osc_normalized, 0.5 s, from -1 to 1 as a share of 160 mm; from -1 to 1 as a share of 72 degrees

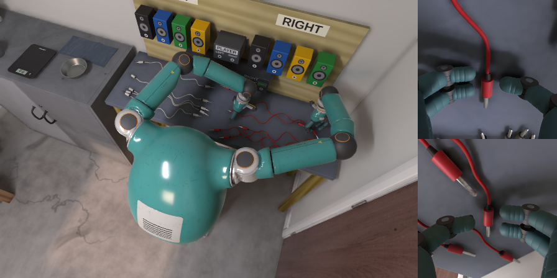R 477 -490 880, -13 -13 -98, 69 -72 0, 26, tips 0 -22 130, 12 21 130, -12 21 130. L 436 -93 860, 2 18 -98, -99 12 0, 26, tips 0 22 129, 12 -21 129, -12 -21 130. Base. Camera -293 -224 1978, 43 16 -89, 36 -93 1

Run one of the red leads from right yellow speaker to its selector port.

[0.001, -0.004, -0.113, 0.000, 0.000, -0.025, 0.58, 0.000, 0.000, 0.000, 0.000, 0.000, 0.000, 0.000, 0.000, 0.000, 0.000, 0.000, 0.000, 0.000, 0.000, 0.000, 0.58, 0.000, 0.000, 0.000, 0.000, 0.000, 0.015, 0.000, 0.000, 0.000, 0.000, 0.000, 0.000]
